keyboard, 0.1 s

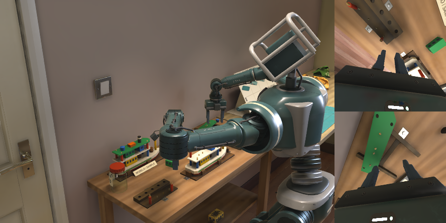R 249 745 1776, -1 100 0, 99 1 12, 68. L 19 709 1233, 1 100 0, 13 0 99, 26. Base. Camera 817, -1 36 93, 100 2 0

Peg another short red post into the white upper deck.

L> a5 f10 s10 q3
